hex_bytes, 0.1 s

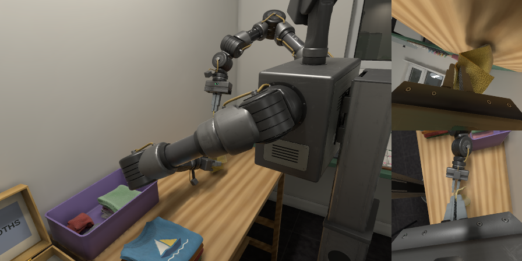R 69 333 1075, -20 91 -37, -88 0 48, 3. L 74 574 1026, 73 39 56, -64 10 77, 12. Base. Camera 662, -2 37 93, 100 4 0

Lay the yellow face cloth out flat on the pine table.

800800800800800800F647FF806804800800800E7D800800800
